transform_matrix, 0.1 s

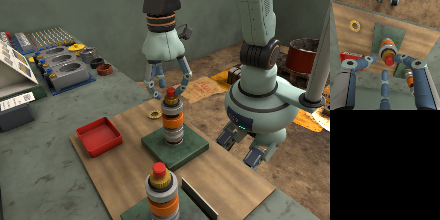R 475 79 1080, 1 0 -100, 29 96 0, 43, tips 0 -29 147, 26 15 147, -25 14 146. Base. Camera 734 474 1365, -43 -68 -60, -81 58 -7
matrix: -0.957 0.291 0.010 0.475 0.291 0.957 -0.002 0.079 -0.010 0.001 -1.000 1.080; gripper: 0.043; thumb: 0.000 -0.029 0.147; index: 0.026 0.015 0.147; middle: -0.025 0.014 0.146
base: 0.000 0.000 0.000

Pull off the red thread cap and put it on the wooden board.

matrix: -0.957 0.290 0.011 0.473 0.290 0.957 -0.002 0.082 -0.011 0.001 -1.000 1.080; gripper: 0.040; thumb: 0.000 -0.030 0.147; index: 0.023 0.013 0.146; middle: -0.024 0.015 0.146
